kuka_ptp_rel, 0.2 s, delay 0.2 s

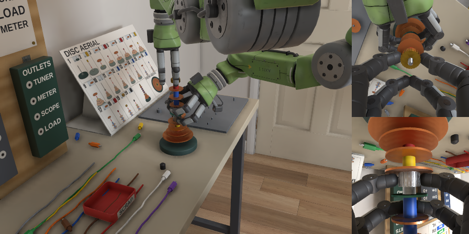R joints 7 9 20 56 86 -89 -151, 597 -51 105, 31 80 -51, -93 36 0, 22, tips 19 -21 131, 18 18 131, -18 10 128, -18 -11 128. L joints -26 36 32 35 46 -128 35, 602 -55 211, 1 0 -100, -80 60 -1, 20, tips 18 18 146, 18 -18 146, -18 -6 146, -18 5 146. Torso joints 809. Base. Camera -74 488 520, 69 -57 -44, -65 -76 -4

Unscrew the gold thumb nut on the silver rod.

R: PTP_REL {A1 0.00, A2 0.03, A3 -0.04, A4 -0.05, A5 0.00, A6 0.03, A7 -0.05}
R: GRIP(20.4)
R: SET_thumb({thumb_x 1.0, thumb_y 0.6, thumb_z -0.3})
R: SET_index({index_x 0.0, index_y -0.2, index_z -1.3})
L: PTP_REL {A1 -0.44, A2 -2.96, A3 3.97, A4 -0.80, A5 0.02, A6 -0.15, A7 25.95}
L: GRIP(5.3)
